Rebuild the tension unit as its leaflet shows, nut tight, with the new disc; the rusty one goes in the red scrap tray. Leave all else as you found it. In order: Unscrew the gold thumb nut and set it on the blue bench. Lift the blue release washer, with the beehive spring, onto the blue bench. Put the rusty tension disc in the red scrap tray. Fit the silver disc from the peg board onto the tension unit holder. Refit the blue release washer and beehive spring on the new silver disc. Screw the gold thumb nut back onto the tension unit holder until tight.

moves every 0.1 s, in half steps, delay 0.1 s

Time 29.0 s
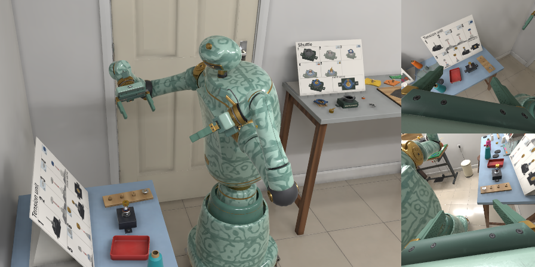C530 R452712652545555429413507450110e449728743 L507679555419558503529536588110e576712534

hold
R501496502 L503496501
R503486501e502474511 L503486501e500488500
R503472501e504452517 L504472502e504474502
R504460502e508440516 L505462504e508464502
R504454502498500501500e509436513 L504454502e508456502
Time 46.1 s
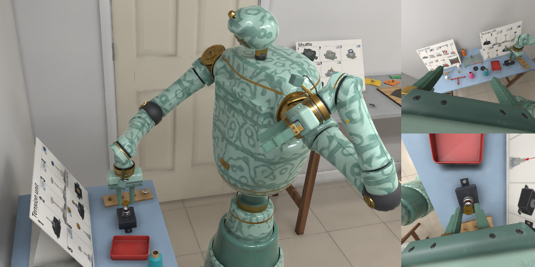C530 R449747556500600500404500473028e464697626 L543634475420558484507536593110e622664474

R499500502500588500500
R499498502500610500500
R500500500500612500500e504504500
R500500500500612500500
R502500501500612500500
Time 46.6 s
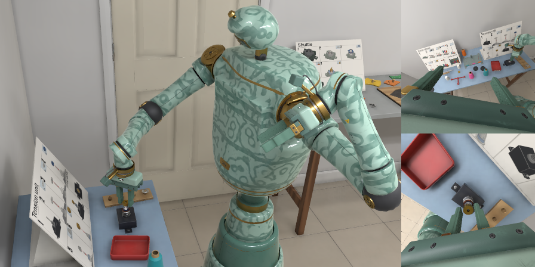C530 R449747556500600500411500546028e465697626 L543634475420558484507536593110e622664474

R500498500500612500500
R500498500502614501500
R499500502502612501500
R502500501500612500500
R502498501500610500500e502506501
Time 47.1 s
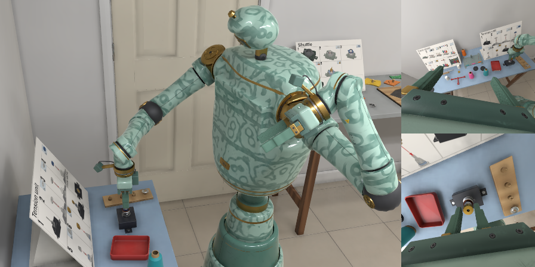C530 R449748556500600500497500600028e464697626 L543634475420558484507536593110e622664474

R500498500500610500500
R500500500500614500500
R499500502500612500500
R499500502502612501500
R500498500502612501500
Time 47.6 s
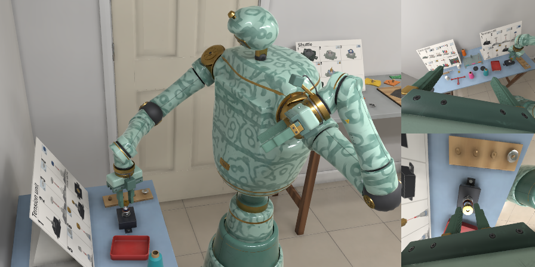C530 R449748556500600499585500553028e464697626 L543634475420558484507536593110e622664474

R503498499500612500500
R502500501500610500500e504504501
R499500502500612500500
R500500500500614500500
R500498500500614500500
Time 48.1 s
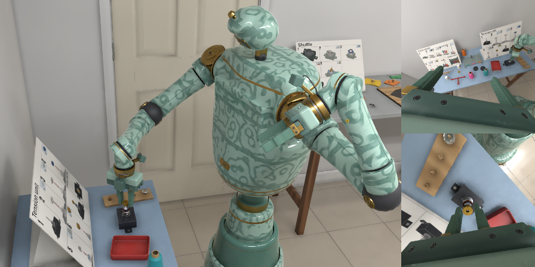C530 R449748556500600500589500454028e464697626 L543634475420558484507536593110e622664474

R502498501500612500500
R499498502500612500500
R499500502500610500500e504504501
R500500500500612500500
R502500501500606500500
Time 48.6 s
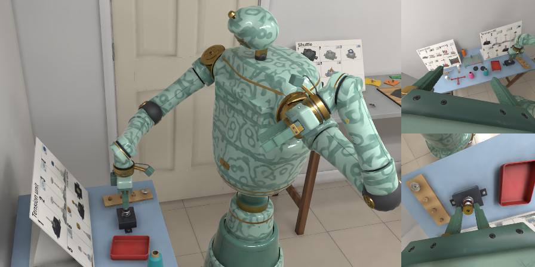C530 R449747556500600500505500400028e464697626 L543634475420558484507536593110e622664474

R500498500500566500500
hold
hold
R502500501500500500490
hold
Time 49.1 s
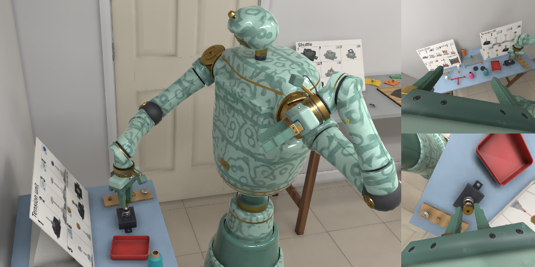C530 R449747556500600500456500410028e464697626 L543634475420558484507536593110e622664474

hold
R500500500500500500495
R500500500500492500500
R500500500500454500500
R500500500500414500500
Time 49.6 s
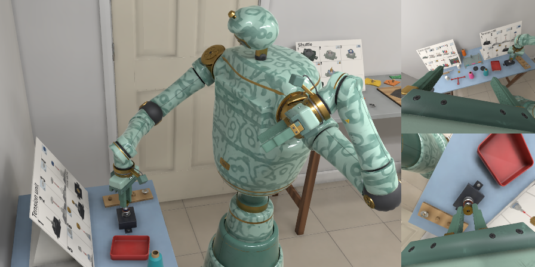C530 R449747556500600500461500408021e464697626 L543634475420558484507536593110e622664474

R500500500500394500500
R500500500500390500500
R500500500498390499500
R500500500498388499500
R500500500500388500500e504506500
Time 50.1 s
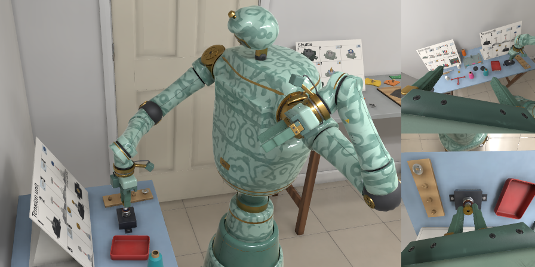C530 R449747556500600500555500416021e464697626 L543634475420558484507536593110e622664474

R500500500500388500500
R500500500500390500500
R502500501500390500500
R503500499500392500500
R503500499500390500500
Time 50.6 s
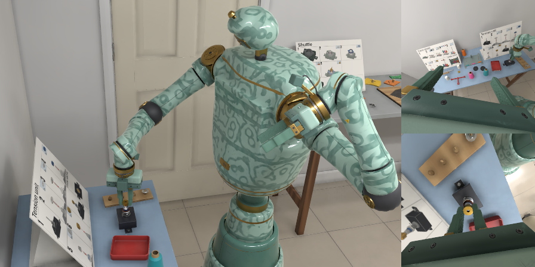C530 R449747556500600500600500504021e464697626 L543634475420558484507536593110e622664474

R503500499500390500500
R503500499500388500500
R503500499499388497500
R502500501499390497500e504504500
R502500501500390500500
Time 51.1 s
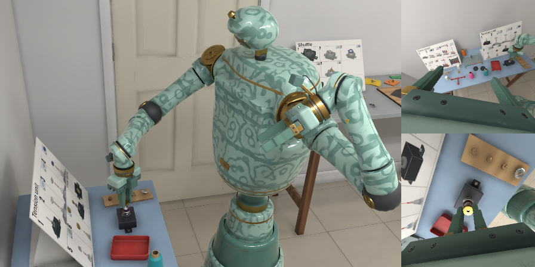C530 R449747556500600500549500587021e464697626 L543634475420558484507536593110e622664474

R502500501500390500500
R502500501500390500500
R502500501500390500500
R502500501500390500500
R502500501500390500500
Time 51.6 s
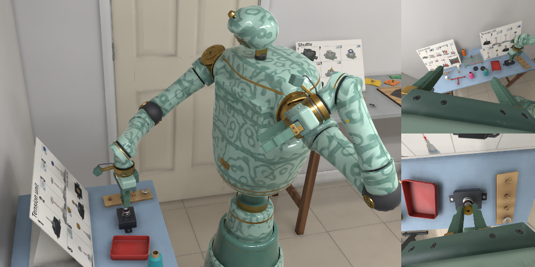C530 R449747556500600500450500587021e464697626 L543634475420558484507536593110e622664474

R502500501501392498500e504506500
R502500501501390498500
R502500501500390500500
R502500501498398499500
R502500501500436500500
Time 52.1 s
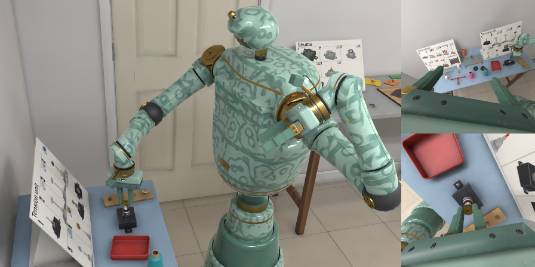C530 R449747556499600500400499503021e465697625 L543634475420558484507536593110e622664474

R502500501501476498500
hold
hold
R502500501500500500510
R502500501500500500507
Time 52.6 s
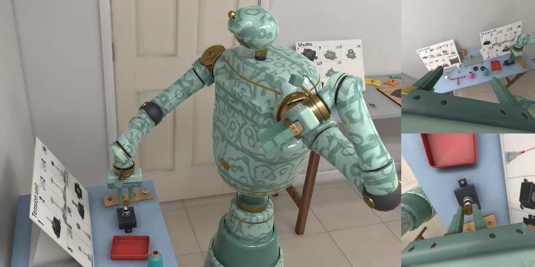C530 R449747556500600500401500484021e465697625 L543634475420558484507536593110e622664474

hold
R499498502
R499498502500508500500
R500498500500546500500
R500498500500588500500
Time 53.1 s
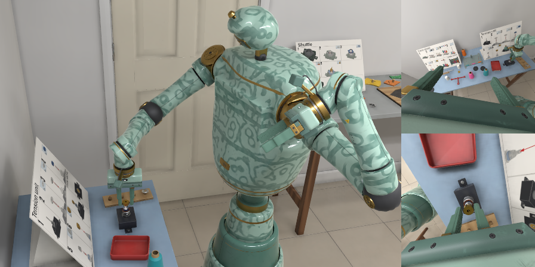C530 R449747556500600500400500490028e465697626 L543634475420558484507536593110e622664474

R500500500500610500500
R499500502500614500500e504504501
R499500502500612500500
R502498501500612500500
R502500501502612501500
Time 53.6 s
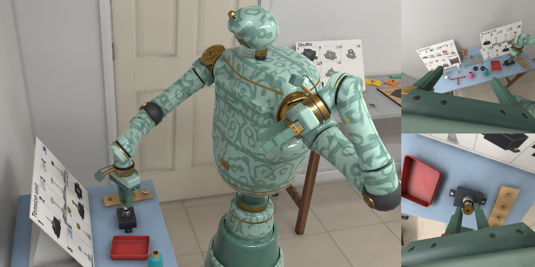C530 R449747556501600500439500579028e465697626 L543634475420558484507536593110e622664474

R500500500502610501500
R500498500500610500500
R500498500500612500500
R500500500500612500500e503504499
R500500500502612501500
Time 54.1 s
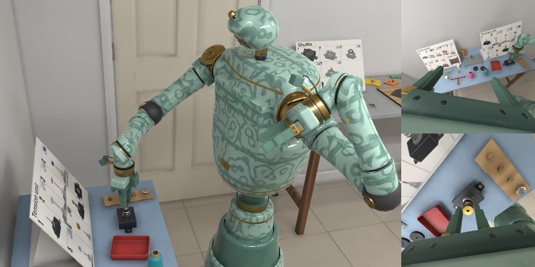C530 R449747556500600500537500593028e464697626 L543634475420558484507536593110e622664474

R502500501502612501500
R500498500500612500500
R499498502500612500500
R499498502500612500500
R502500501500612500500
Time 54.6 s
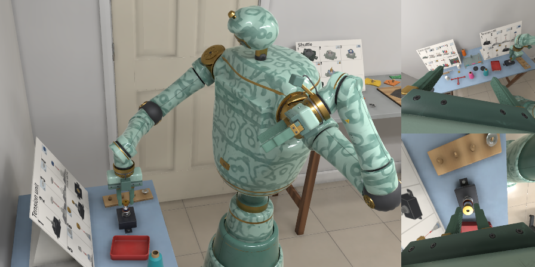C530 R449747556500600500599500515028e464697626 L543634475420558484507536593110e622664474

R502500501500612500500e504504500
R500500500500612500500
R500500500500612500500
R500498500500612500500
R501498503500612500500
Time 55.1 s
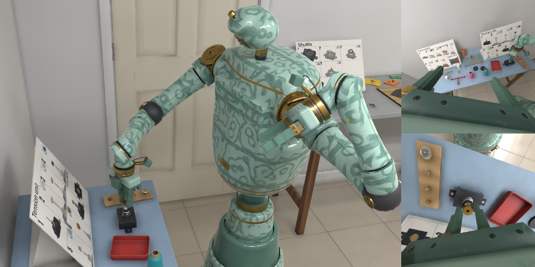C530 R449747556500600500562500421028e464697626 L543634475420558484507536593110e622664474

R501500503500610500500
R500500500500612500500
R500498500500612500500
R502498501500606500500e503504499
R502500501500566500500
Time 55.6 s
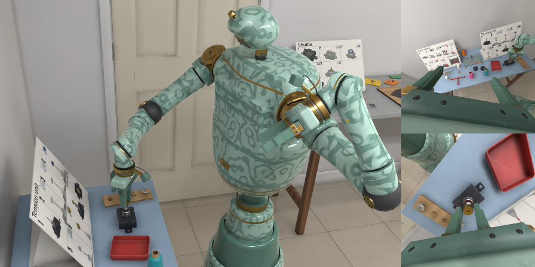C530 R449747556500600500464500407028e464696626 L543634475420558484507536593110e622664474

R500500500500524500500
hold
R500498500500500500490
hold
hold
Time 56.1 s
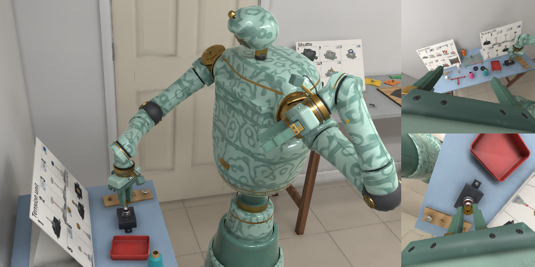C530 R449747556500600500446500416021e464697626 L543634475420558484507536593110e622664474

hold
R502500501500492500494
R502500501500452500500
R502500501500410500500
R500500500500392500500
R500500500500388500500
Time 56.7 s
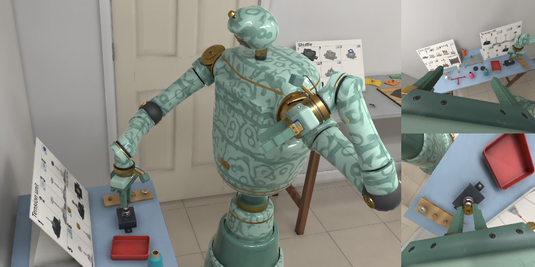C530 R449747556500600500477500403021e464697626 L543634475420558484507536593110e622664474

R500500500500388500500
R500500500500386500500
R500500500501386498500e504504500
R500500500501386498500
R500500500500390500500
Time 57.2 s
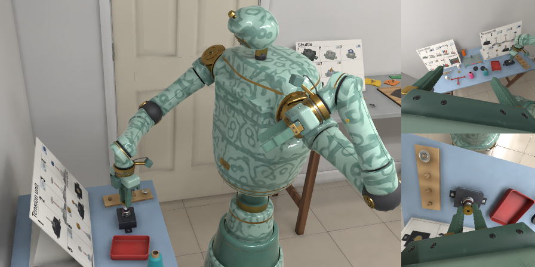C530 R449747556500600500573500432021e464697626 L543634475420558484507536593110e622664474

R502500501498390499500
R502500501498390499500
R503500499500386500500
R503500499500386500500
R503500499500386500500
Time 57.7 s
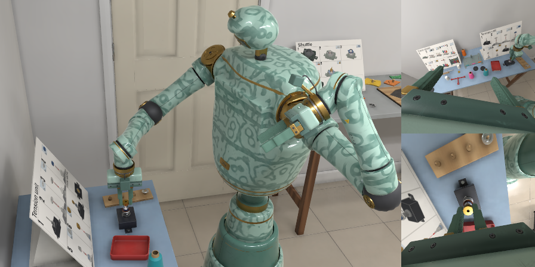C530 R449747556500600500596500528021e464697626 L543634475420558484507536593110e622664474

R503500499500388500500e505506498
R502500501500388500500
R502500501500388500500
R502500501501388498500
R502500501501386498500
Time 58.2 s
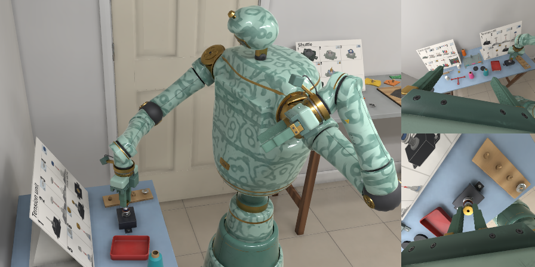C530 R449747556500600500524500597021e464697626 L543634475420558484507536593110e622664474

R502500501500386500500
R502500501500388500500
R502500501500388500500
R502500501500386500500e504506500
R502500501501386498500
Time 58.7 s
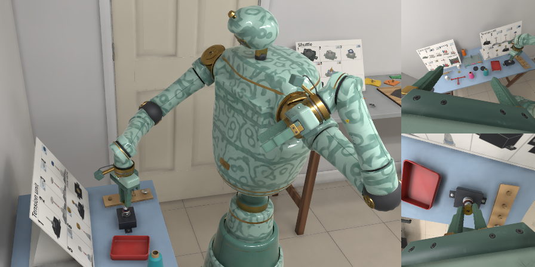C530 R449747556500600500428500569021e464697626 L543634475420558484507536593110e622664474

R502500501501390498500
R502500501500396500500
R502500501500434500500
R502500501500474500500
hold
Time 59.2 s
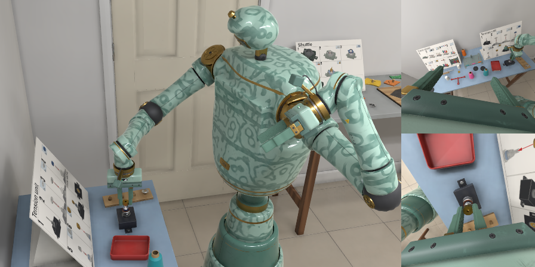C530 R449747556500600500401500486021e465697625 L543634475420558484507536593110e622664474

hold
R502500501500502500510
R502500501500502500507
hold
hold
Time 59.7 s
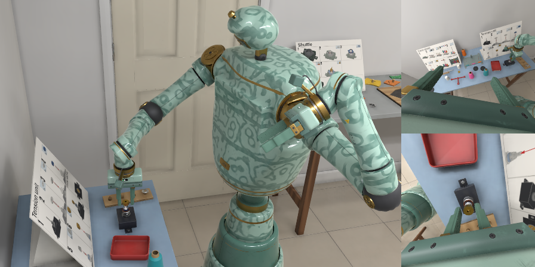C530 R449747556500600500401500484028e465697626 L543634475420558484507536593110e622664474

R499498502500508500500
R499498502500546500500
R500498500500588500500
R500500500500608500500
R500500500500612500500e504504501
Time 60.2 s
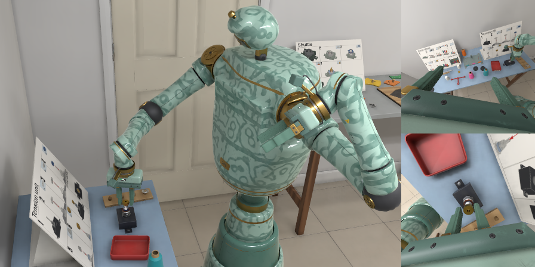C530 R449747556500600500401500517028e464697626 L543634475420558484507536593110e622664474

R499500502500612500500
R502500501500614500500
R500498500500610500500
R500498500500612500500
R499498502502612501500
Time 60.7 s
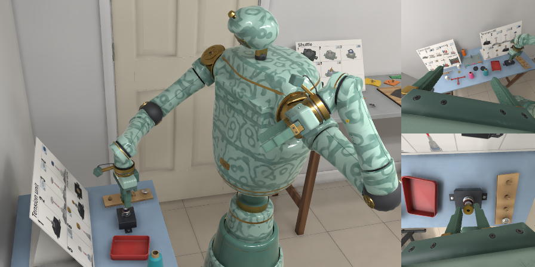C530 R449747556500600500465500594028e464697626 L543634475420558484507536593110e622664474

R501500503502614501500e503502499
R500500500500612500500
R503500499500612500500
R500498500500614500500
R499498502500614500500
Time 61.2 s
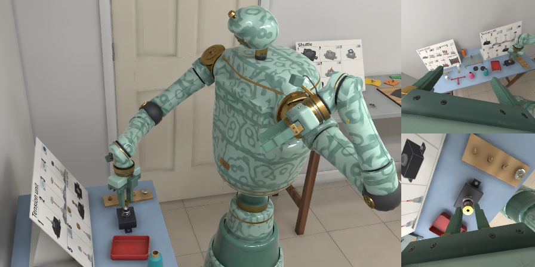C530 R449747556500600500563500577028e464697626 L543634475420558484507536593110e622664474

R499500502502612501500
R502500501502610501500e503504497
R503500499500610500500
R500500500500610500500
R499498502500612500500
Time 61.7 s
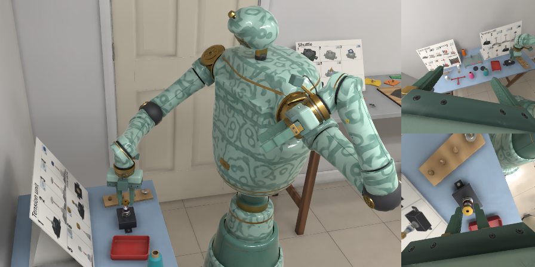C530 R449747556500600500599500484028e464697626 L543634475420558484507536593110e622664474

R499498502500614500500
R500498500500612500500
R500500500500610500500
R502500501500610500500
R502500501500612500500e504504500
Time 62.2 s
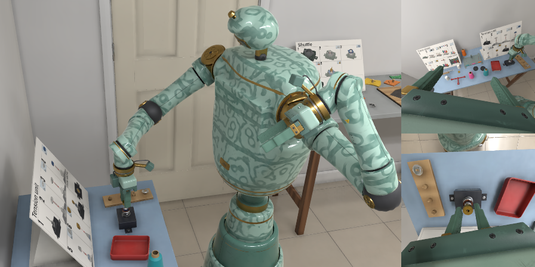C530 R449747556500600500535500406028e464696626 L543634475420558484507536593110e622664474

R500498500500612500500
R500500500500602500500
R500500500500566500500
hold
R501498503500504500500
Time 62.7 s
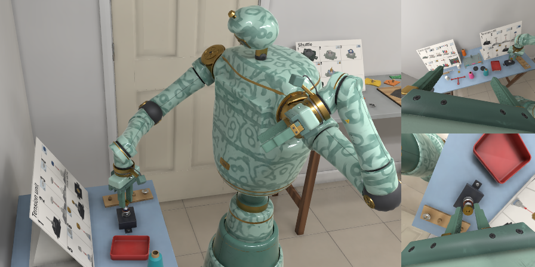C530 R449747555500600500448500415028e464696626 L543634475420558484507536593110e622664474

R501498503500500500489
hold
hold
hold
R502500501500492500495
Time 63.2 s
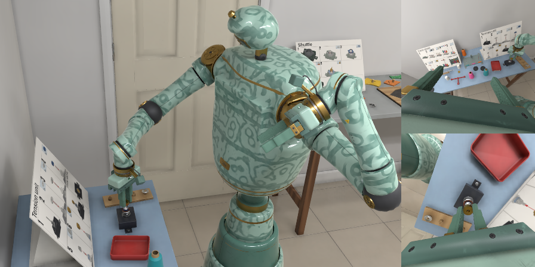C530 R449747556500600500446500416021e464696626 L543634475420558484507536593110e622664474

R502500501500454500500
R502500501500412500500
R500500500500390500500
R500500500500388500500
R500500500500386500500
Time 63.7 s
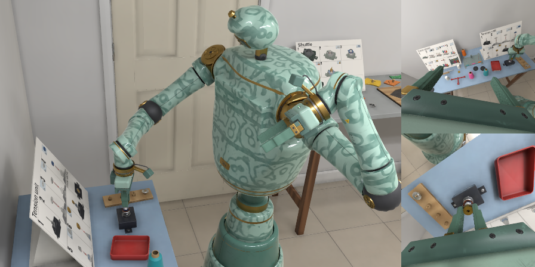C530 R449747556500600500508500400021e464696626 L543634475420558484507536593110e622664474

R500500500500386500500e504506501
R500500500500388500500
R500500500500388500500
R502500501498388499500
R502500501500386500500
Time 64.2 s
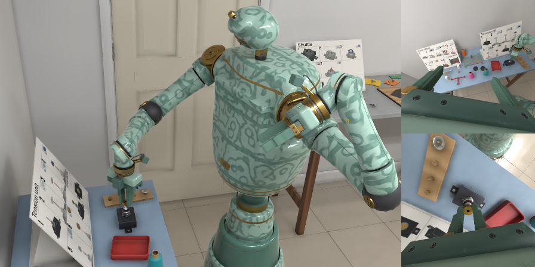C530 R449747556500600500590500457021e464697626 L543634475420558484507536593110e622664474

R502500501500388500500
R503500499501388498500
R503500499501388498500e506504496
R503500499500388500500
R503500499500388500500
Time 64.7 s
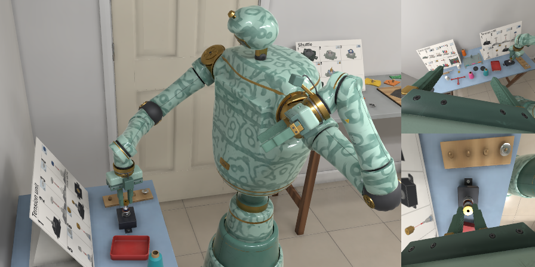C530 R449747556500600500582500557021e464697626 L543634475420558484507536593110e622664474

R502500501500388500500
R502500501499390497500
R502500501501386498500
R502500501500388500500
R502500501500386500500
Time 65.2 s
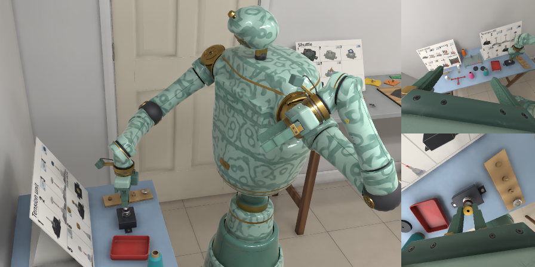C530 R449747556500600500492500600021e464696626 L543634475420558484507536593110e622664474

R502500501500388500500e504506500
R502500501500388500500
R502500501501386498500
R502500501501386498500
R502500501500390500500
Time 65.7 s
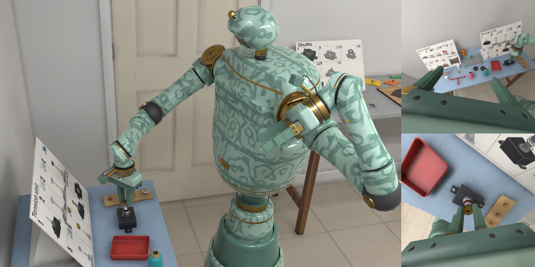C530 R449747556500600500410500543021e465697625 L543634475420558484507536593110e622664474

R502500501498396499500
R502500501501434498500
R502500501501474498500
hold
hold
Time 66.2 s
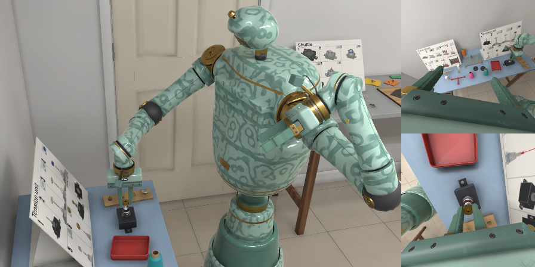C530 R449747556500600500401500483021e464697625 L543634475420558484507536593110e622664474

R502500501500502500510
R502500501500502500507
hold
hold
R499498502500506500500
